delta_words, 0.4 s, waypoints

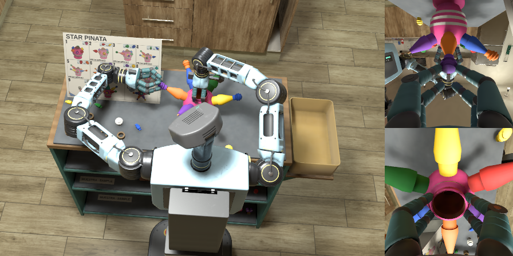R 93 1534 1119, 0 100 0, -16 0 -99, 54, tips 19 -35 131, 19 36 131, -19 35 131, -19 -35 131. L -82 1500 1145, 99 4 -14, 14 0 99, 22, tips 19 19 131, 19 -20 131, -19 -16 130, -19 13 130. Base. Camera 2566, 3 85 52, 100 -4 0

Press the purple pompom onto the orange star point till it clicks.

R down 7 tipaway 0 close 14t500512498i500482497m500482497r500519497 L right 8 down 4 close 14t500498500i501504499m500499501r500502501 B500500500
